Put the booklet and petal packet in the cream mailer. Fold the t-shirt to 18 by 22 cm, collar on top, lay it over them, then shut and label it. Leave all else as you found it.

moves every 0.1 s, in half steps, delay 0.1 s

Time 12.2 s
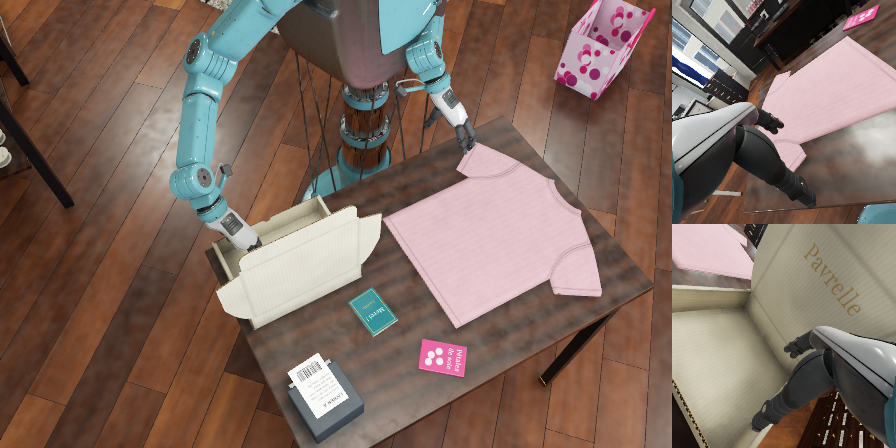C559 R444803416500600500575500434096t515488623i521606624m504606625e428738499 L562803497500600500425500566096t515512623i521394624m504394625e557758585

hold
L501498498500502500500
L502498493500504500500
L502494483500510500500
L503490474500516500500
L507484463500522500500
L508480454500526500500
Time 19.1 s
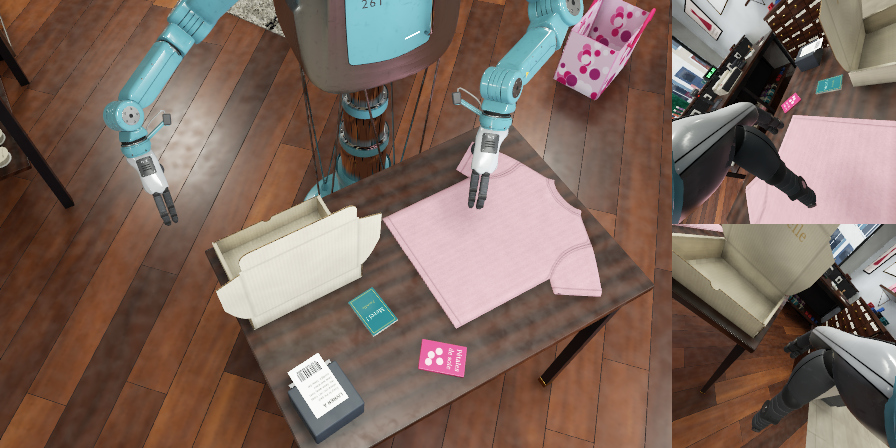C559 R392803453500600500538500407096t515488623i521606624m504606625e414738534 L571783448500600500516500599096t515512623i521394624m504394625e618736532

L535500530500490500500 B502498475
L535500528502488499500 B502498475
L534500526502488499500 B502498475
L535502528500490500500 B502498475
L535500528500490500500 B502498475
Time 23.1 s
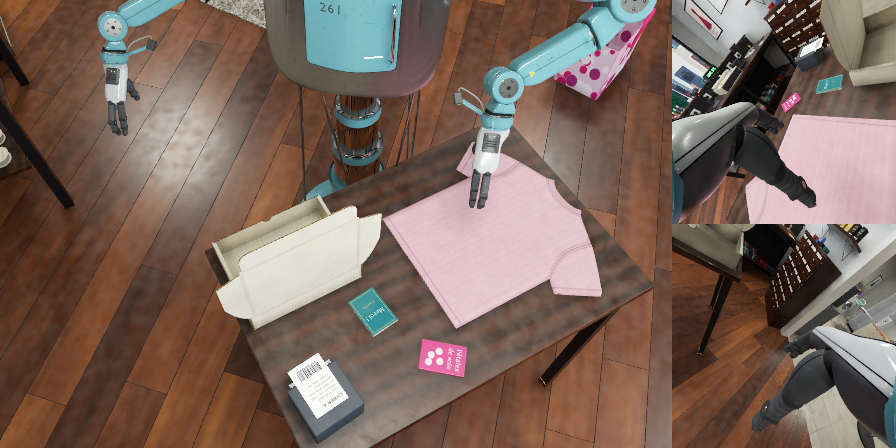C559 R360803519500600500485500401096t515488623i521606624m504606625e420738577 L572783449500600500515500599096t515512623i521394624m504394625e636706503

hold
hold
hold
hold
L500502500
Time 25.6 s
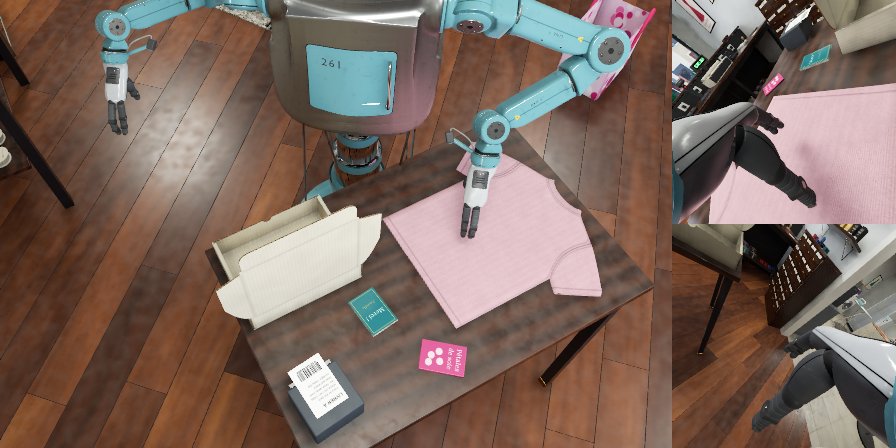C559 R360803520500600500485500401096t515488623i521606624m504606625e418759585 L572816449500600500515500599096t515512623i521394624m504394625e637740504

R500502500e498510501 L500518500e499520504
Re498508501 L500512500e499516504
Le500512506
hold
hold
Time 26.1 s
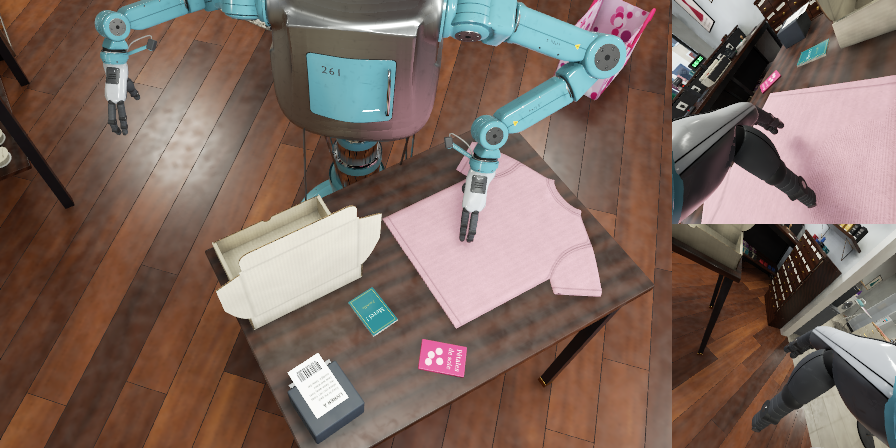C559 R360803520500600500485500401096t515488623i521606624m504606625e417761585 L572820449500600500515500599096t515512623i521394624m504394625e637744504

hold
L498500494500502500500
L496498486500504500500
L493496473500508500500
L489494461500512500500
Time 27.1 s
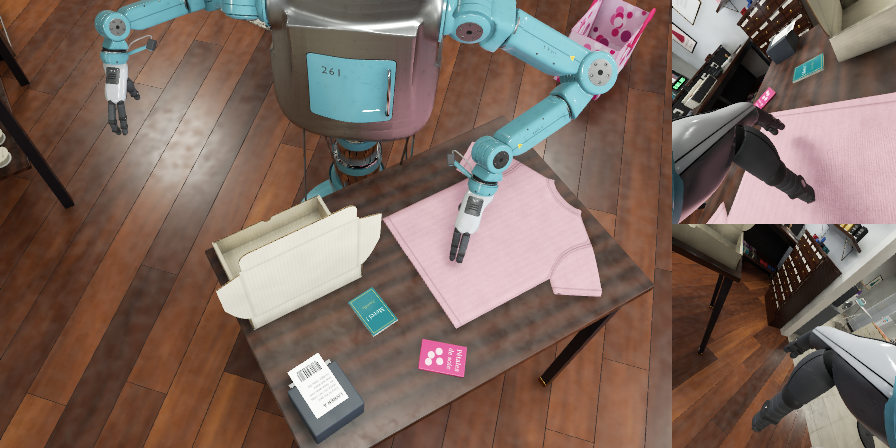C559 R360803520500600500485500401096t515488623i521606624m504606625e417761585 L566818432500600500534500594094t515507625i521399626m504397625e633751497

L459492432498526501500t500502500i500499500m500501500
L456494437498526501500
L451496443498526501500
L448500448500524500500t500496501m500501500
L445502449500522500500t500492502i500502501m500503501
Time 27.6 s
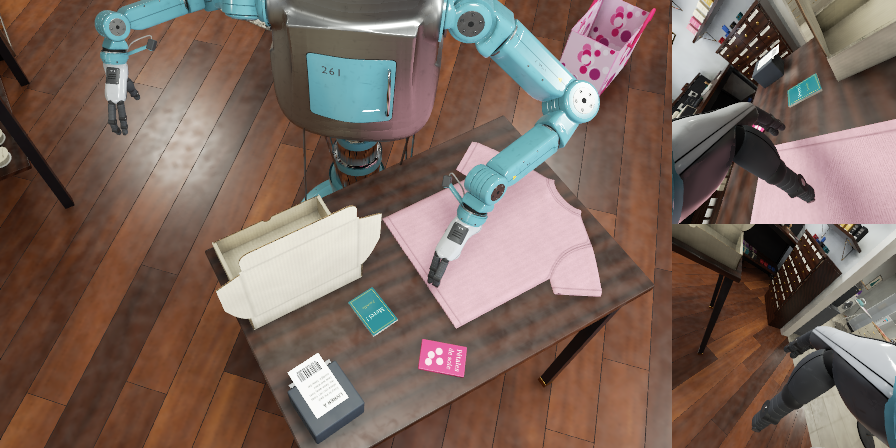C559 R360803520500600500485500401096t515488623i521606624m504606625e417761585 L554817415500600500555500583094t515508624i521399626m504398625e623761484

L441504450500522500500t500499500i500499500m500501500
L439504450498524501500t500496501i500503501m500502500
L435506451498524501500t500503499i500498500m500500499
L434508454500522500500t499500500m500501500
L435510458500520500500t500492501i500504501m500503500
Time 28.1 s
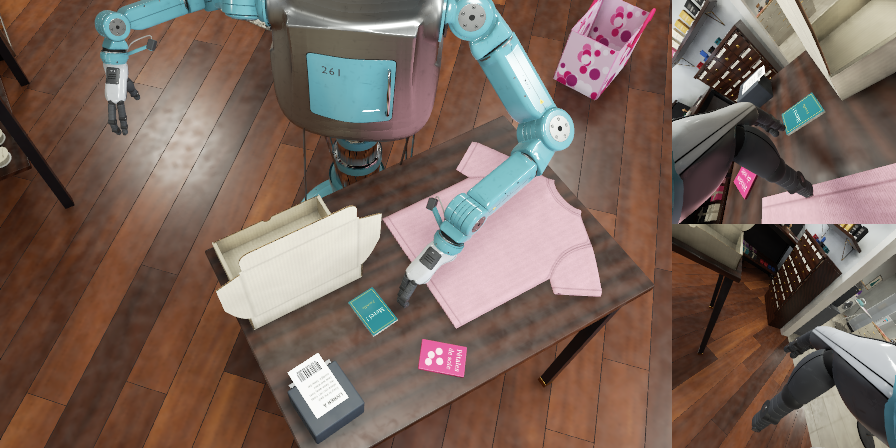C559 R360803520500600500485500401096t515488623i521606624m504606625e417761585 L538818402500600500572500569088t515504625i521400626m504401625e609766470

L436512462498518501500t500501499i500501499m500501500
L437514465498514501500i500500499
L442516468500510500500i500497498
L451518474500508500500i500496498
L464516481498506501500i500496498
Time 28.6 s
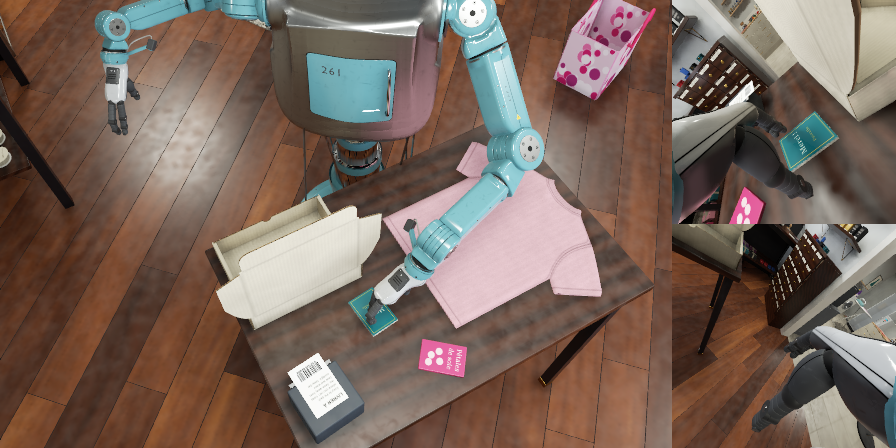C559 R360803520500600500485500401096t515488623i521606624m504606625e417761585 L522822392500600501581499559086t515505624i521405627m504402625e591768458

L474510488i500496498
L484506494500502500500t500496501i500493498m500501500
Lt500499500m500499500
L498500499i500496498
Lt500502500m500499500
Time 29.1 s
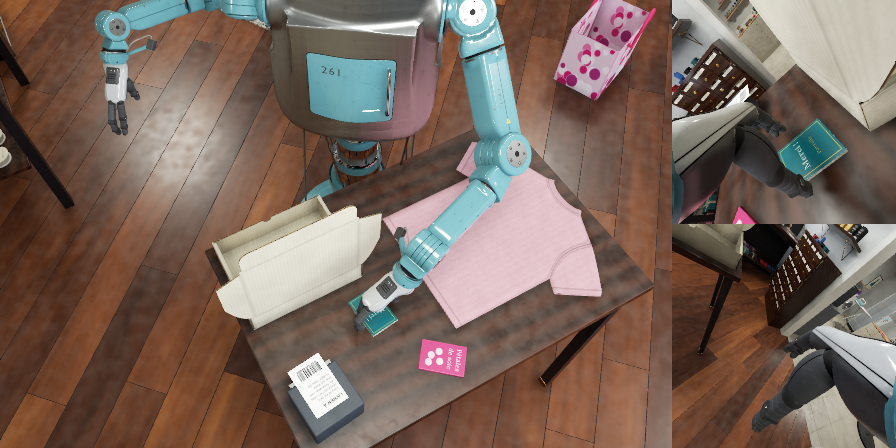C559 R360803520500600500485500401096t515488623i521606624m504606625e417761585 L517824390500600500582500557086t515503625i521402627m504402625e584768455

hold
L500502500
L500506500i501496498
L500508500t500498500i501493498m500501500
L500510500499500502500t500490502i500498500m500504501
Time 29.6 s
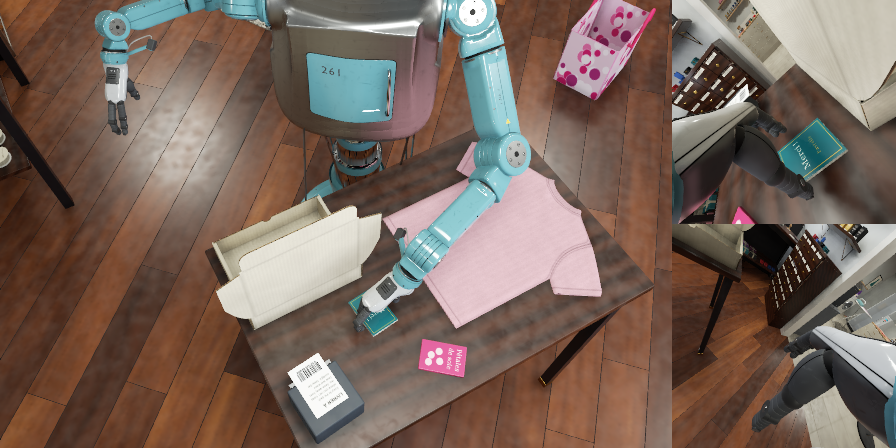C559 R360803520500600500485500401096t515488623i521606624m504606625e417761585 L517824390500600500582500557087t515505625i521405627m504401625e584768455

L500510500t500480502i500505501m500507500
L502510499t500477501i500510502m500508500
L500510500t500484500m500505500
L501512502t500516498i500494498m500494500
L501510502i500490497
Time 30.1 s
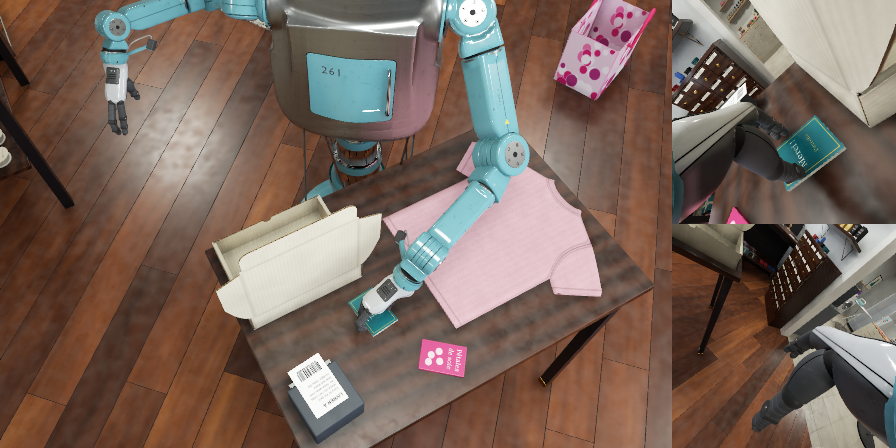C559 R360803520500600500485500401096t515488623i521606624m504606625e417761585 L516827390499600500582501557057t515482626i521411629m504409625e583769456

L500510500t500520498i500489497
L500510500498500501500
L500510500
L500510500
L498510501
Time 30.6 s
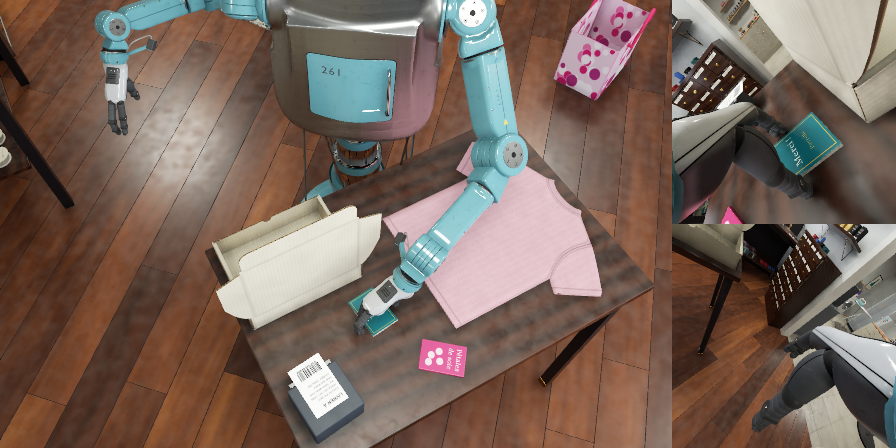C559 R360803520500600500485500401096t515488623i521606624m504606625e417761585 L517830390499600499582502557087t515505625i521404627m504402625e583770457

L500510500501500502500
L500500500500500500500t500494501m500502500
Lt500486502i501500500m500504500
Lt501480502i500505501m500507500
Lm500505500
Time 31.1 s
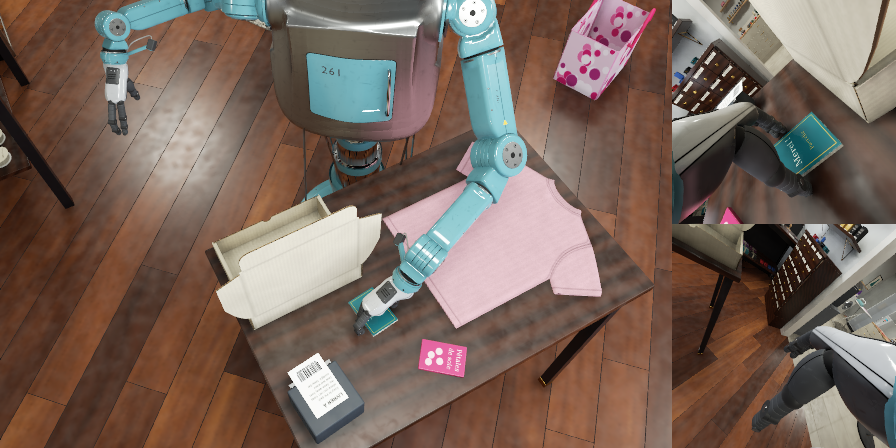C559 R360803520500600500485500401096t515488623i521606624m504606625e417761585 L516830389499600499582502557081t515501625i521405627m504404625e582770457

Li500503500
L500504500t500489499i500501500m500503500
Lt500496499i500497499m500501500
Lt500494499i500498499m500501500
Lt500493500i500500499m500501500
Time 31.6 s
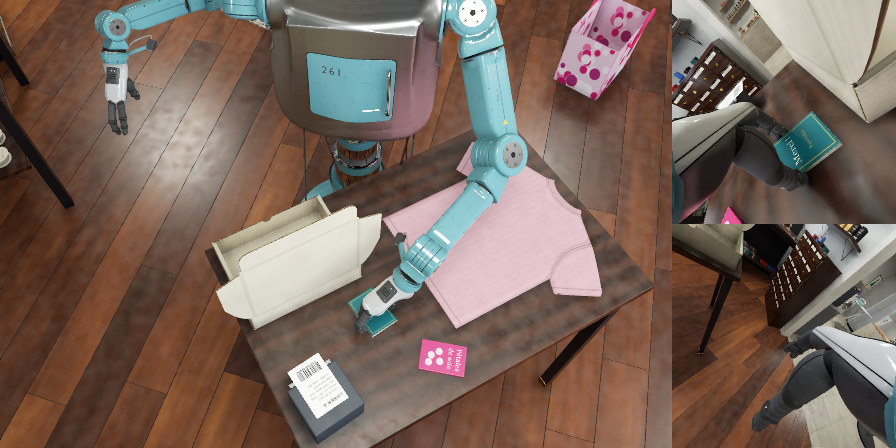C559 R360803520500600500485500401096t515488623i521606624m504606625e417761585 L517830390499600499582501557068t515492625i521410628m504409625e582770457

Lt501489500i500503499m500504500
Li500503499
Li500503499
Li500502499
Li500502499
Li500502499
L501502502t501488499i500502498
L501500502
L500496500
L502486499t500488499i500507499m500507499
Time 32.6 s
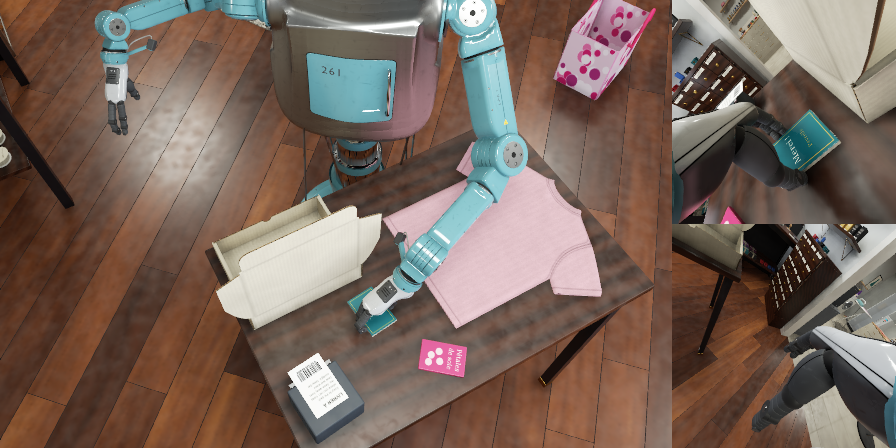C559 R360803520500600500485500401096t515488623i521606624m504606625e417761585 L517830390499600499582502557066t516490625i521410627m504410625e583770457

L502478499t500488499i500510500m500509499
L504474499t500487499
L507474502
L510474506501498502500
L517476510
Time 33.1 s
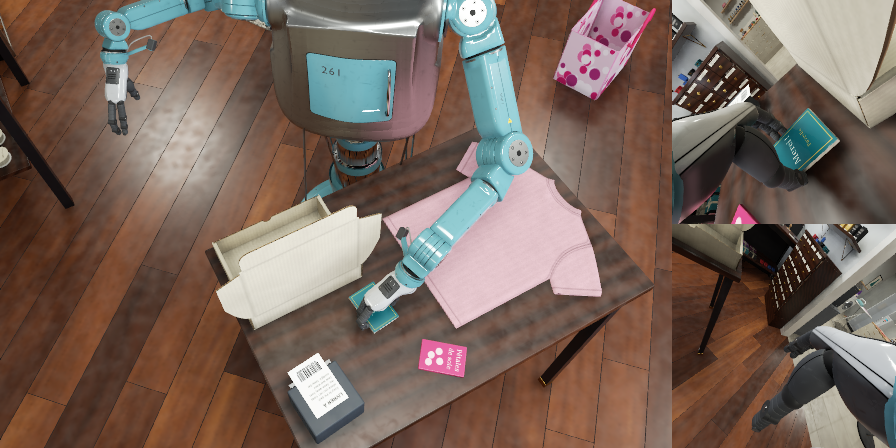C559 R360803520500600500485500401096t515488623i521606624m504606625e417761585 L518824390499600498582502557065t516491625i521411626m504411625e585769457

L529474517502496499500
L540472524
L553474533500496500500
L562476539501496502500
L572476543502496501500
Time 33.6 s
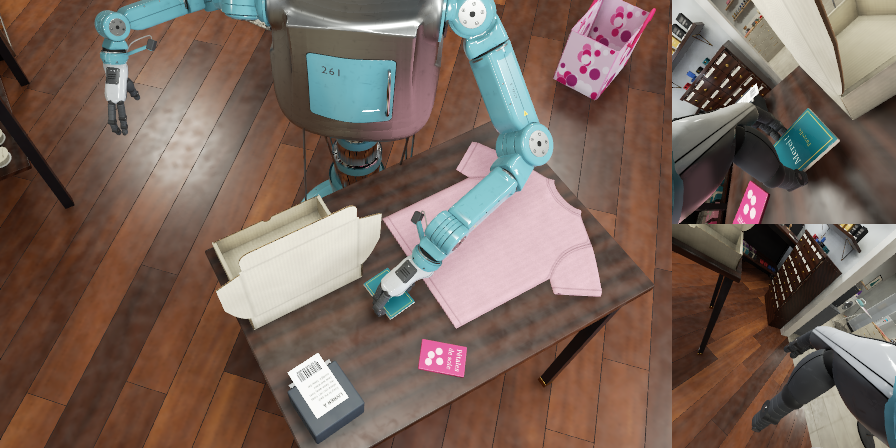C559 R360803520500600500485500401096t515488623i521606624m504606625e417761585 L528817396498600498580502560065t516491625i521411626m504411625e596768461

L571476547502496499500
L564478545502494499500
L554482547
L544482556502496499500
L535484569500494500500
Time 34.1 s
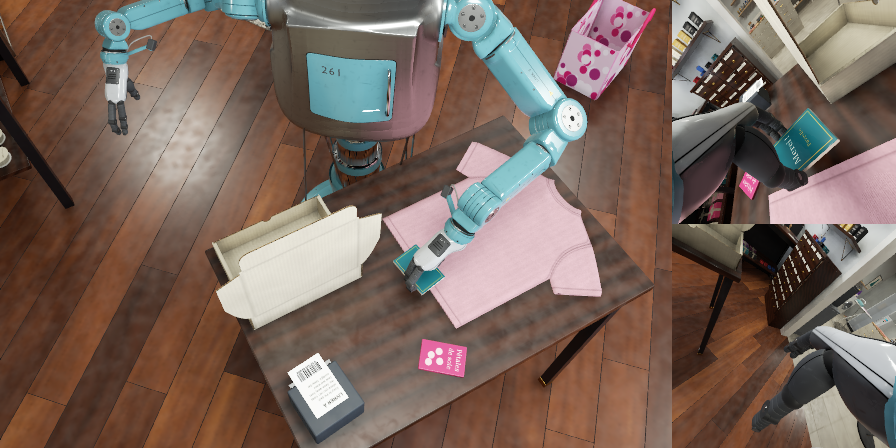C559 R360803520500600500485500401096t515488623i521606624m504606625e417761585 L544811409498600499578502563065t516491625i521411626m504411625e615762472

L524484581500494500500
L515486585502494499500
L502488582502494499500
L487490574
L469492562500498500500
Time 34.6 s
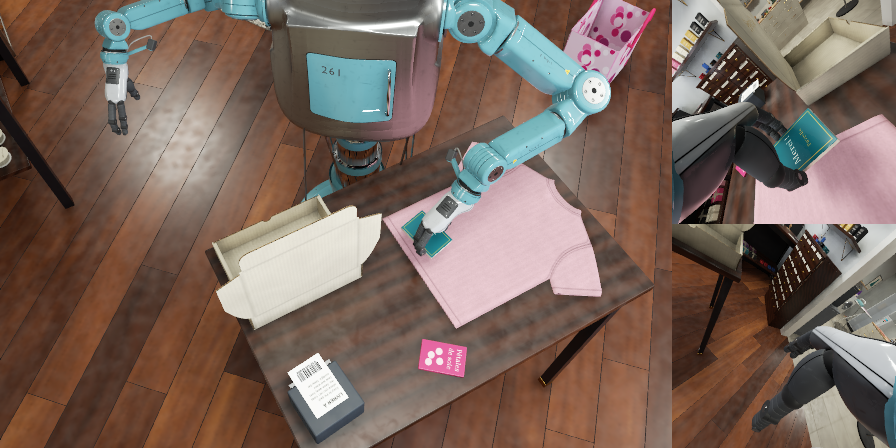C559 R360803520500600500485500401096t515488623i521606624m504606625e417761585 L548807430498600499574502567065t516491625i521411626m504411625e627755485

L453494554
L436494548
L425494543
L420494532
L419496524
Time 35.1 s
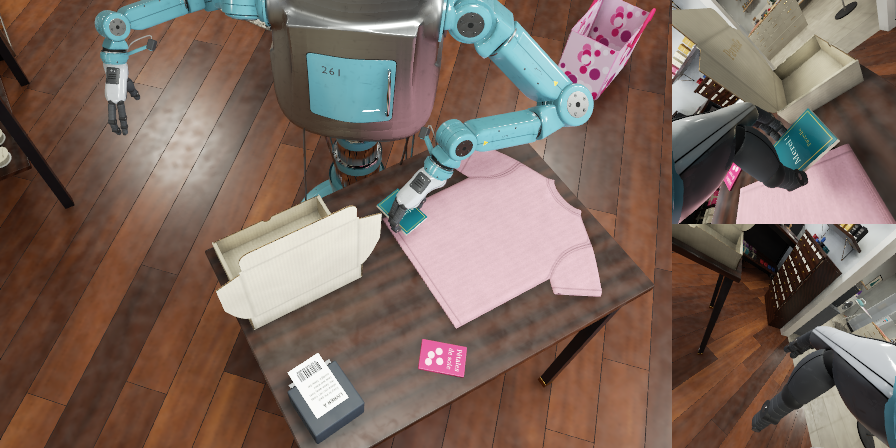C559 R360803520500600500485500401096t515488623i521606624m504606625e417761585 L533805443498600499573502568065t516491625i521411626m504411625e621764486

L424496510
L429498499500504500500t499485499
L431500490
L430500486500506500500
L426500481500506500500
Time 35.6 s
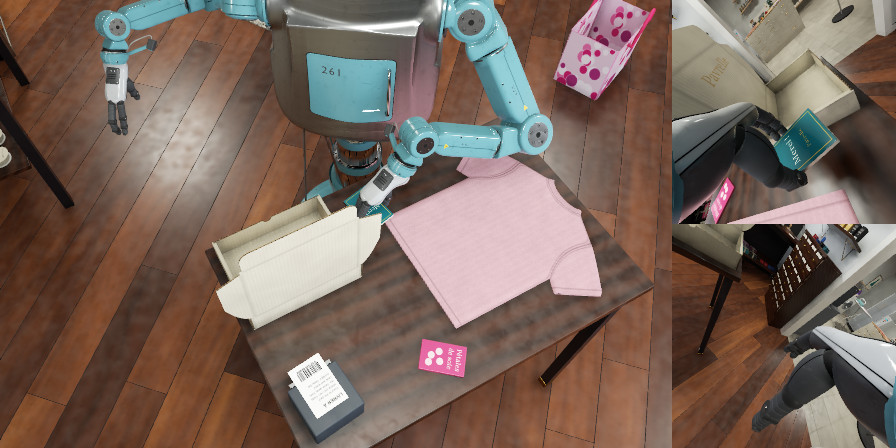C559 R360803520500600500485500401096t515488623i521606624m504606625e417761585 L514805444499600499575502567065t515491625i521411626m504411625e602778479

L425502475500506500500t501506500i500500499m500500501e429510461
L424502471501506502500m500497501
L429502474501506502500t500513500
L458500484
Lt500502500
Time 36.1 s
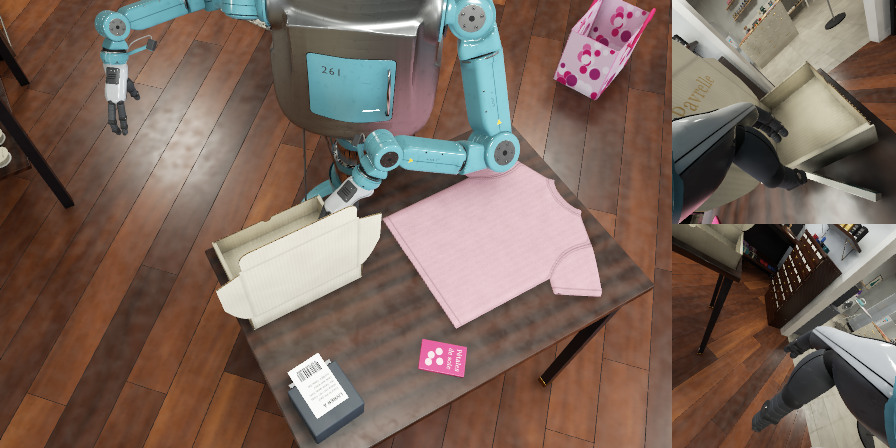C559 R360803520500600500485500401096t515488623i521606624m504606625e417761585 L495806437499600500578501562061t515490624i521415625m504415625e583781469

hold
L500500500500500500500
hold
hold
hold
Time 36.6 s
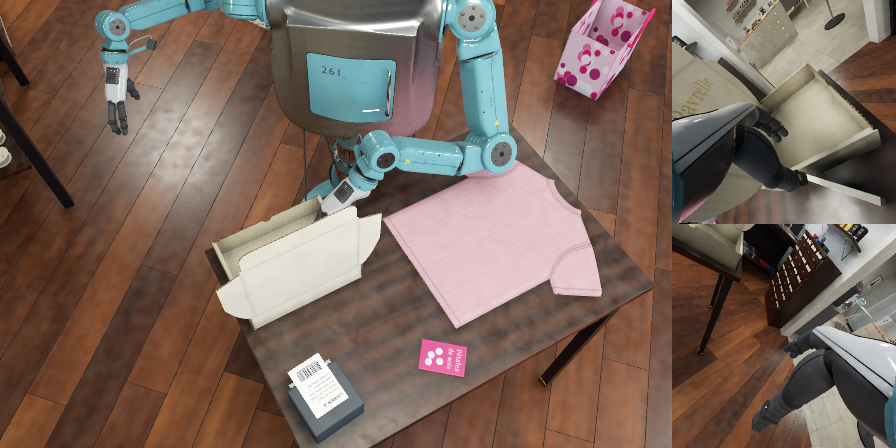C559 R360803520500600500485500401096t515488623i521606624m504606625e417761585 L494805437499600500578501562062t515492625i521415625m504415625e581781468

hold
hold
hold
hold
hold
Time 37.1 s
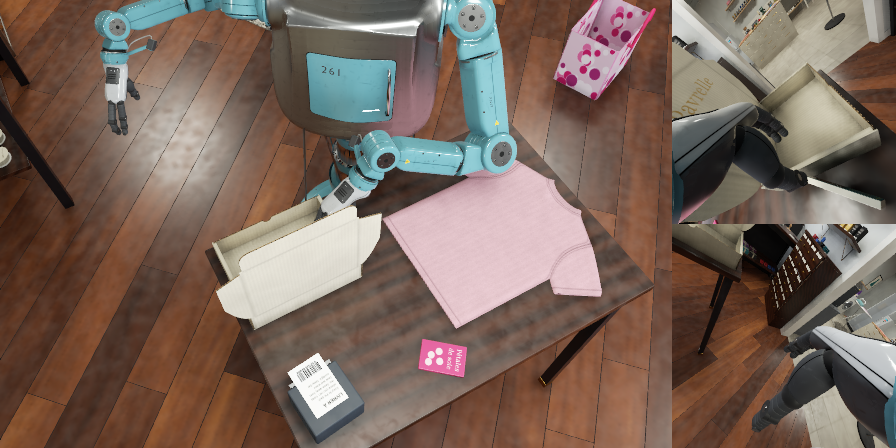C559 R360803520500600500485500401096t515488623i521606624m504606625e417761585 L494805437498600500578501562062t515492625i521415625m504415625e581781468

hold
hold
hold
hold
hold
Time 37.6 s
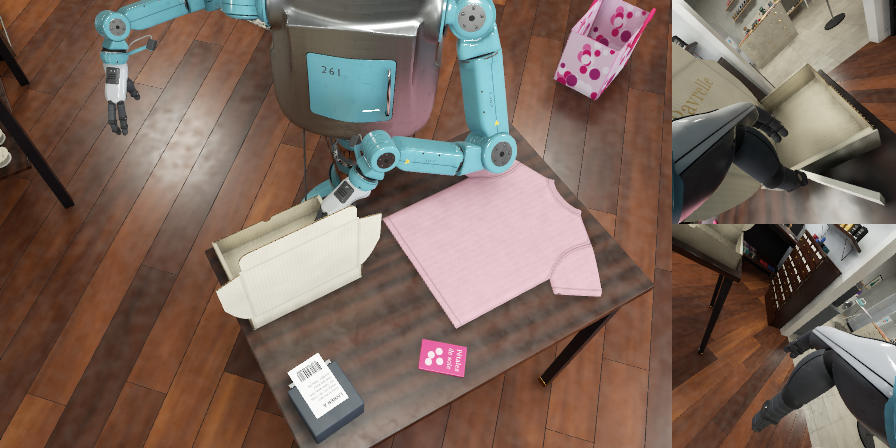C559 R360803520500600500485500401096t515488623i521606624m504606625e417761585 L494805437498600500578501562062t515492625i521415625m504415625e581781468

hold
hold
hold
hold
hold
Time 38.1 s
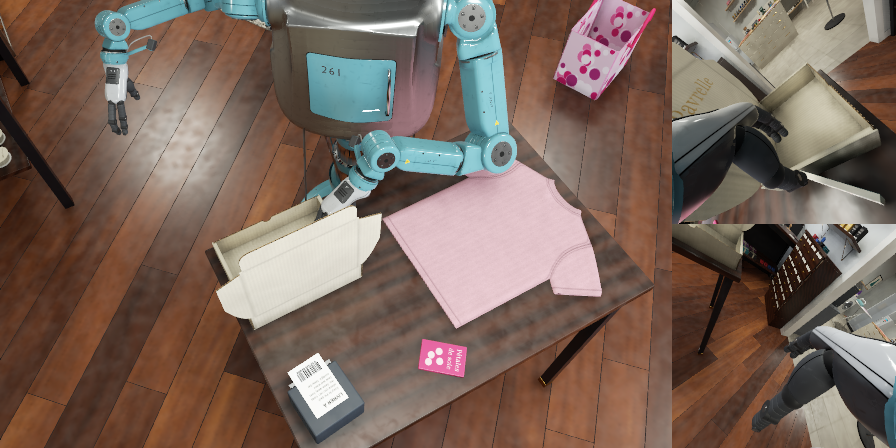C559 R360803520500600500485500401096t515488623i521606624m504606625e417761585 L494805437499600500578501562062t515492625i521415625m504415625e581781468

L501500502500502500500
L503500503500506500500t500498500i500502500m500502500
L504500507500512500500t500496500i500503500
L505500509500516500500t500498500i500502500m500502500
L508500512500522500500t500498500i500501500
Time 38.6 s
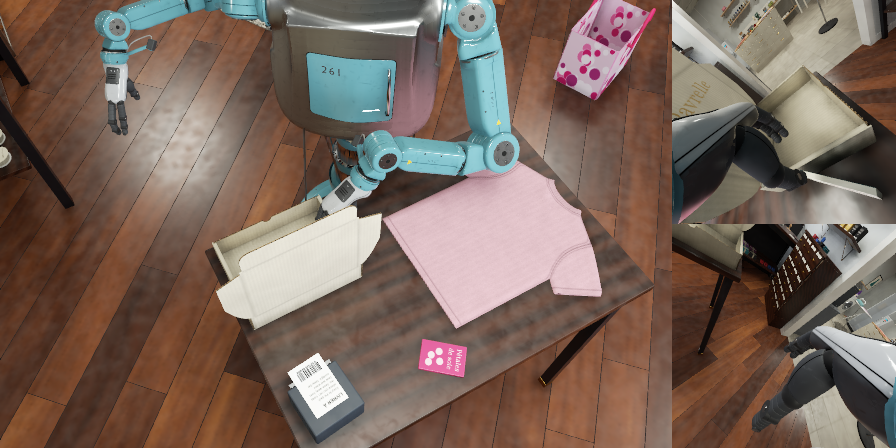C559 R360803520500600500485500401096t515488623i521606624m504606625e417761585 L495805438498600500582501557058t515489625i521417625m504416625e582780468

L508500514500526500500t500494500i500505500m500503500
L509500516500528500500t500496500i500504500m500505500
L509502516499528498500i500503500m500502500
L509502518499530498500i500502500m500502500
L509504518500530500500t500496500i500505500m500505500
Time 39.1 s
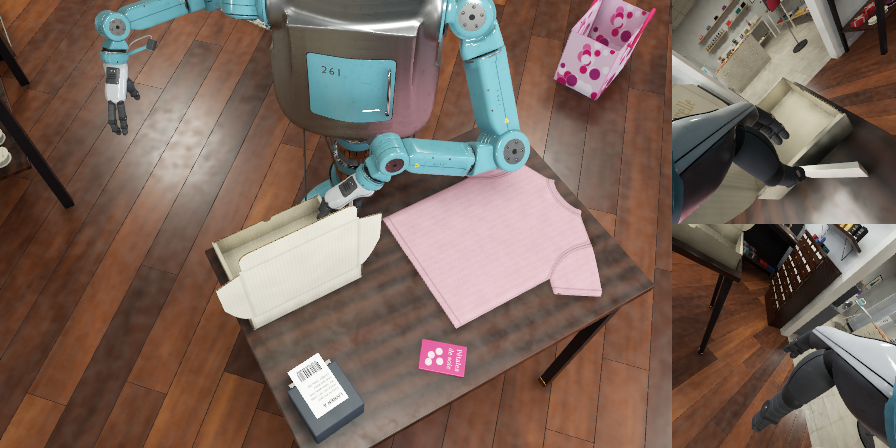C559 R360803520500600500485500401096t515488623i521606624m504606625e417761585 L497806442499600499593501536050t515485625i521421625m504420625e587777467

L509504518502530499500
L511504516502528499500t500496500i500505500m500505500
L509504516500528500500t500496500i500504500m500505500
L509506518500528500500i500502500m500501500
L512514520500530500500t500492498i500505499m500503499
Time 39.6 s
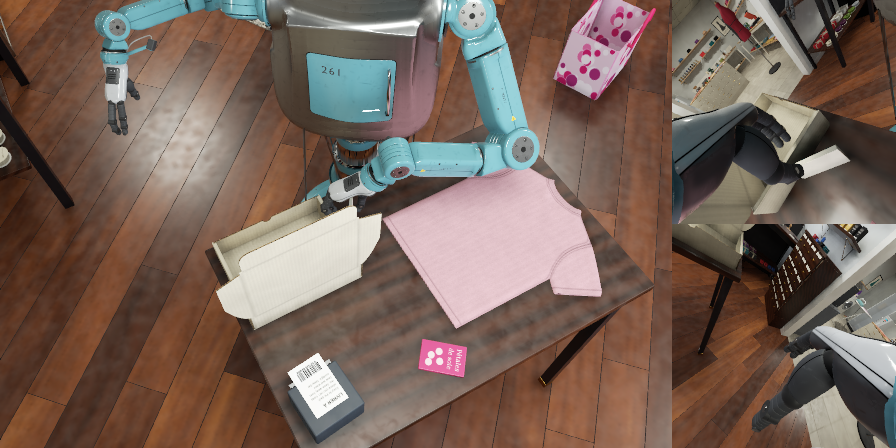C559 R360803520500600500485500401096t515488623i521606624m504606625e417761585 L499807447499600500600501510038t515480625i521427625m504427625e591774465

L511524518500528500500t500497500i500502500m500502500
L508532512502522499500t500497500i500503500m500502500
L505538509501514498500t500501500i500500501
L501538504499508498500t500501500m500501500
L500532500i500499500
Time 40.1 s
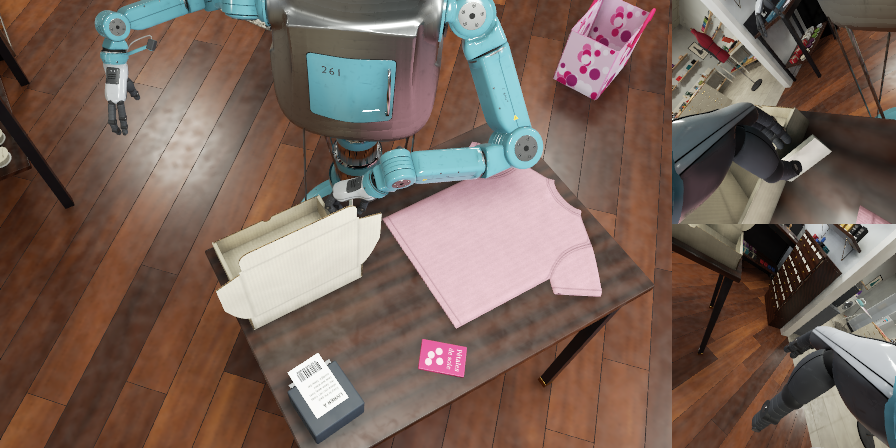C559 R360803520500600500485500401096t515488623i521606624m504606625e417761585 L501814451500600500600500490031t516476624i521430626m504429625e593774465

L500524500
L500516500
L502516499
Lm499498501
Lm499497501
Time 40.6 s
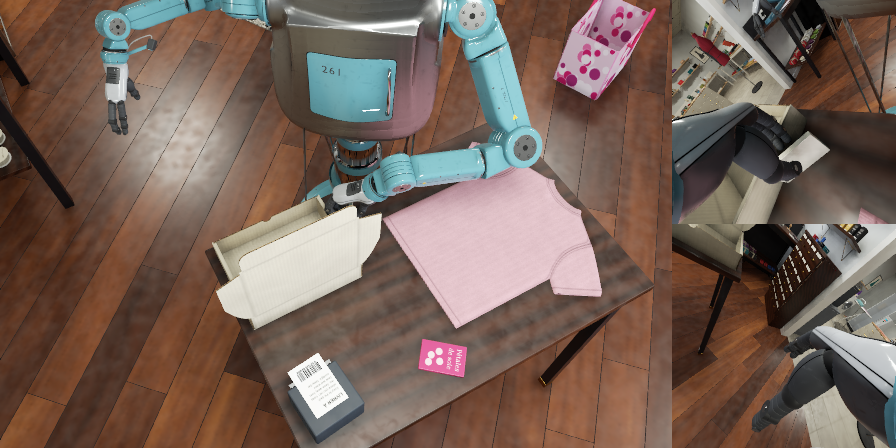C559 R360803520500600500485500401096t515488623i521606624m504606625e417761585 L501817450498600499599502489031t515477624i521430625m505432624e593775466

Lm499496502
Lt500498500i500503500m500500502
L504510499t500496500i500505500m500502501
L504508499t500496500i500505500m500503501
L504508499t500496500i500505500m500505500
Lt500496500i500505500m500504500
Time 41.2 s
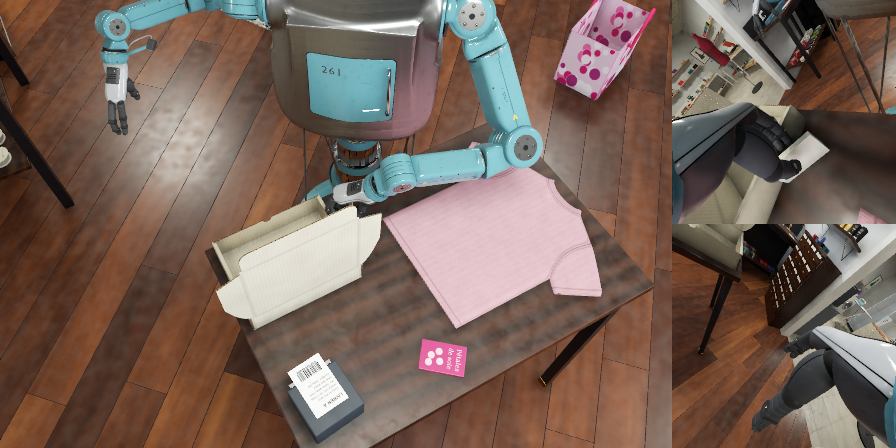C559 R360803520500600500485500401096t515488623i521606624m504606625e417761585 L501817451498600499599501489025t516474624i521434625m504434625e593775467

Li500505500m500505500
Lt499496500i500506500m500505500
L500500500t499496500i500506500m500505500
L500502500i500506500m500505500
Lt500496500i500506500m500505500
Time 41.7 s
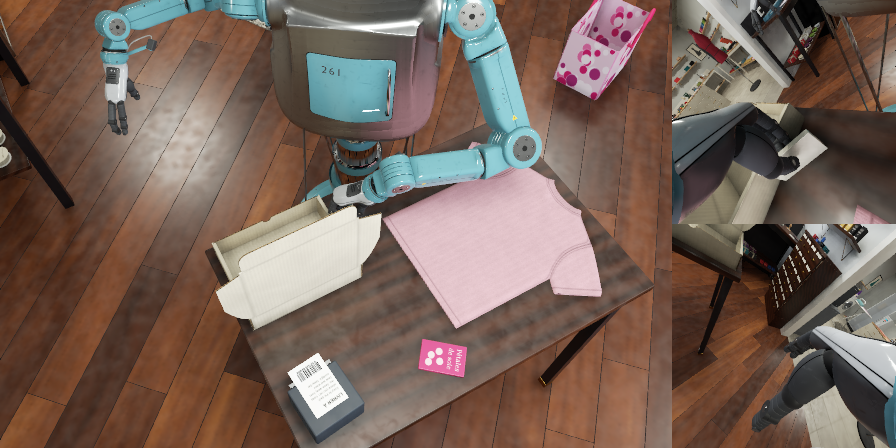C559 R360803520500600500485500401096t515488623i521606624m504606625e417761585 L501818450500600500599500489012t515469624i521441626m504441625e593775466

Lt500496500i500506500m500505500
Lt500496500m500505500
Lt501496499i500504498m500501499
L500502500t502487496i499509496m500503498
Lt503478491i499514493m500505496
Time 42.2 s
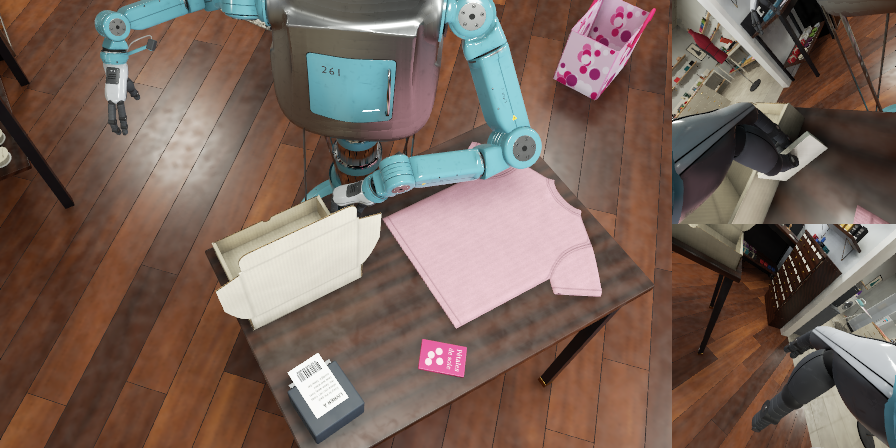C559 R360803520500600500485500401096t515488623i521606624m504606625e417761585 L501818450500600500599500489005t515467625i521447626m504446626e593775466

Lt503477490i499515493m500507496
Lt503477491i499517493m500508496
Lt502478491
hold
hold
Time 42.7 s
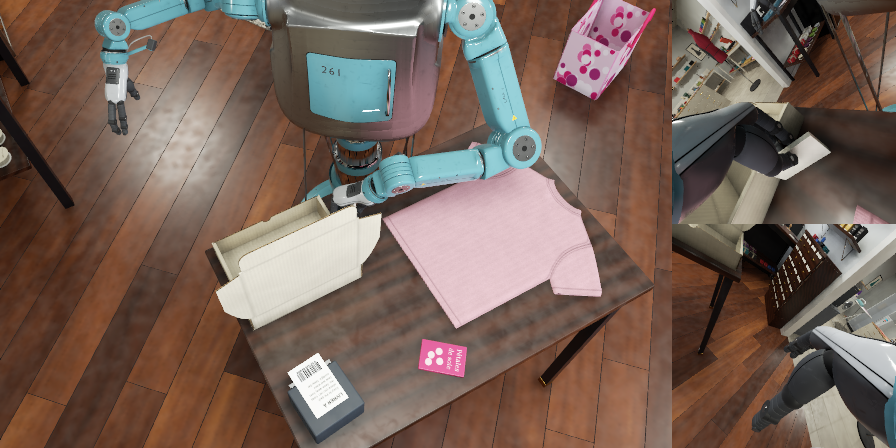C559 R360803520500600500485500401096t515488623i521606624m504606625e417761585 L501818450500600500599500489002t515465624i527450625m503446625e593775466

L500496500
L500488500t504476491m501509496
L502478501
L502468501
L502458501501500502500t506476490i493513493
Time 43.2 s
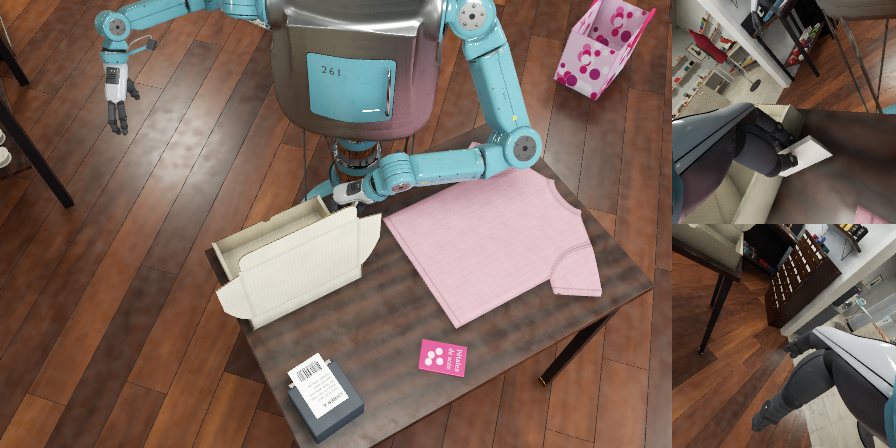C559 R360803520500600500485500401096t515488623i521606624m504606625e417761585 L502816451500600500599500489002t514466624i527451625m503446625e593774466

L500446500501498502500
L496432495501492504500
L491424490502484506500t506476491i501515493
L486436485503480510500
L478458481501480512500
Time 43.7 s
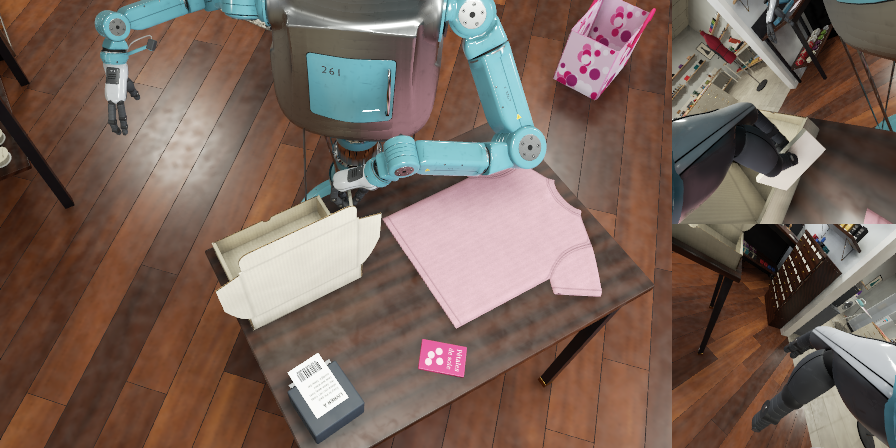C559 R360803520500600500485500401096t515488623i521606624m504606625e417761585 L501801450497600500600503495002t516465624i519447626m504448624e594771462

L468478474498478515500t502476491i495517492m501506497
L460490467496478516500
L452496461496478518500
L445498459498476517500i500516493
L443498458496476518500
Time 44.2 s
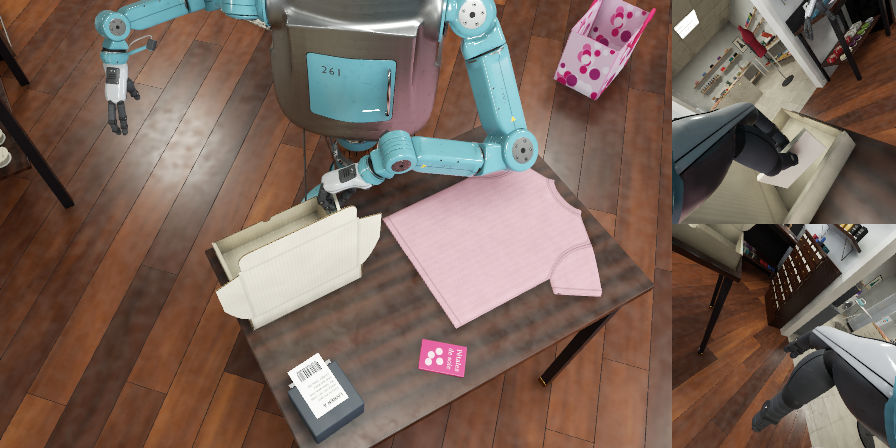C559 R360803520500600500485500401096t515488623i521606624m504606625e417761585 L492794442484599497598516515002t516465624i517447625m504448624e589773462

L441500458495478518500
L441506460493482521500
L442512462493484521500
L439520461491486521500
L438528461489486522500t502477490
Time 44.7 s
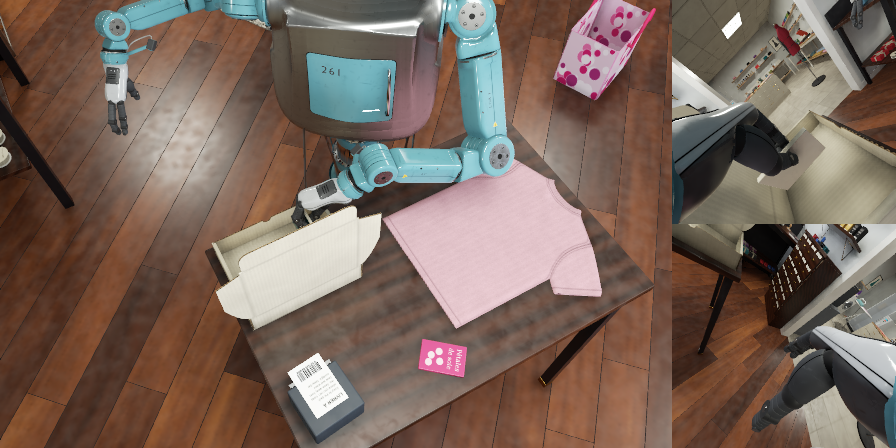C559 R360803520500600500485500401096t515488623i521606624m504606625e417761585 L476795431469595490589533531002t516464624i517447626m504448624e577779465

L439534465489486522500
L444538468489486522500
L453542471489488522500
L463548477491490519500
L472550483492492515500
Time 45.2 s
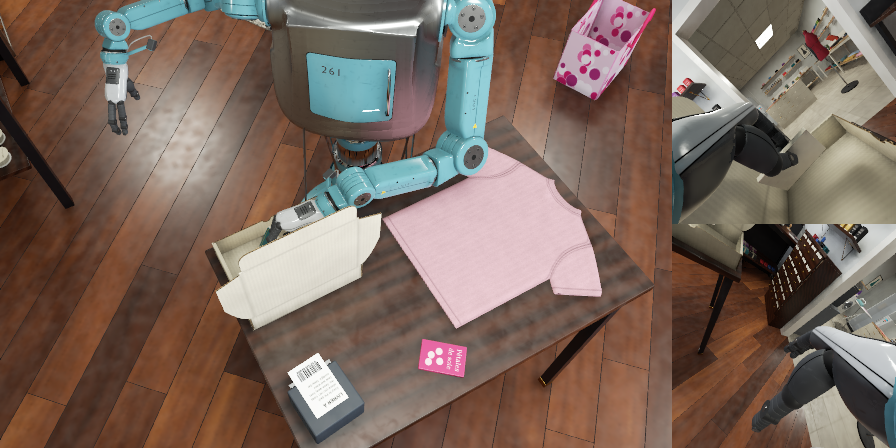C559 R360803520500600500485500401096t515488623i521606624m504606625e417761585 L460803421454586478577551538002t515464624i517447626m504448624e565785471

L478552489492494510500t501477491i502517493
L486548494496498507500
L490540494498498507500
L496526495497498505500
L498518501
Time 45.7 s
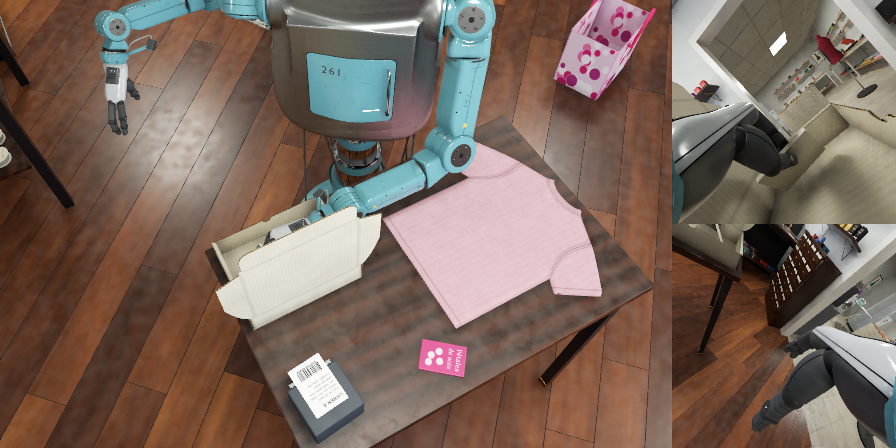C559 R360803520500600500485500401096t515488623i521606624m504606625e417761585 L454815418447580471570560539002t515464624i516447626m504448624e560786475

L498508501
Lt500477491i503518492m500504498
hold
hold
L500502500i500517493m501507497
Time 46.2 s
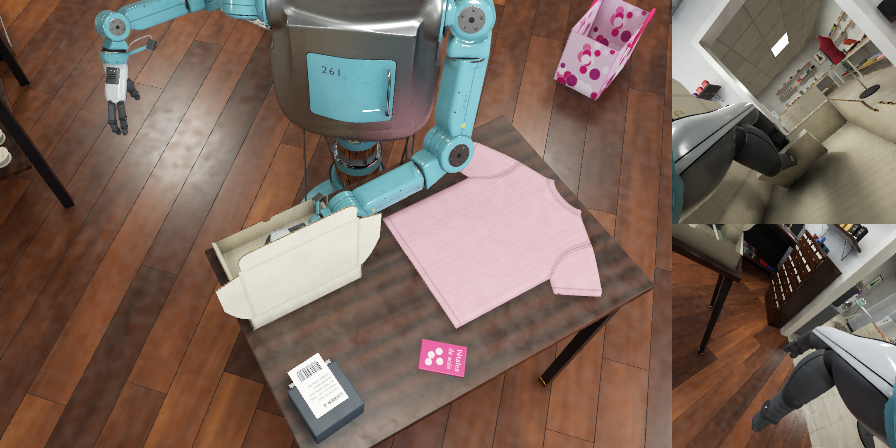C559 R360803520500600500485500401096t515488623i521606624m504606625e417761585 L454818418446579471569561538002t514464624i519447626m504447625e559786475

L500504500498500501500
L498506501
L498508501t503477491i497513494m500509496
L500510500
L500510500t503482494i497509496m500507497
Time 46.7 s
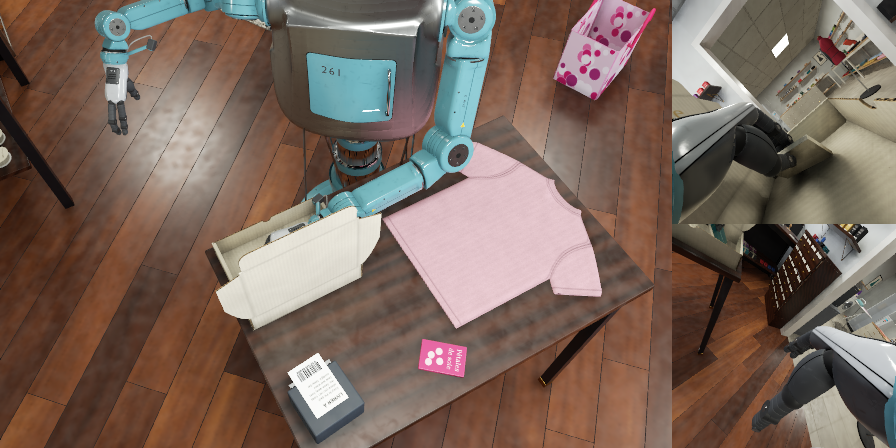C559 R360803520500600500485500401096t515488623i521606624m504606625e417761585 L454819418446578470569562538002t512465624i523450625m504445626e559786475

Lt501494499i500504499m501502499
Lt500501500i502500500m501499500
Lt500501500i502500500m501498500
Lt500501499i501499499m500497500
Lt500501500i501498500m500497500
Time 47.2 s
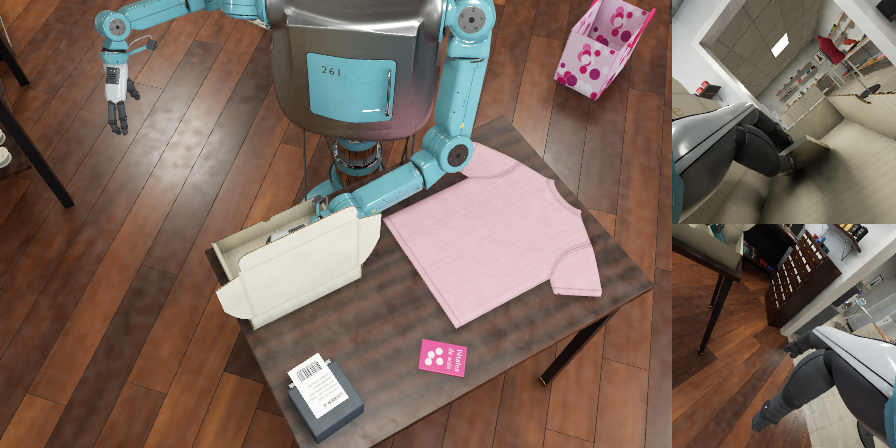C559 R360803520500600500485500401096t515488623i521606624m504606625e417761585 L454820418446579470569562538006t512467625i523448626m504445626e558786475

Lt501505500i501492500m500493500
Lt502507500i499487500m500492500
Lt502505500i498490500
Lt502502500m500497499
Lt501501500i498497500m500498499
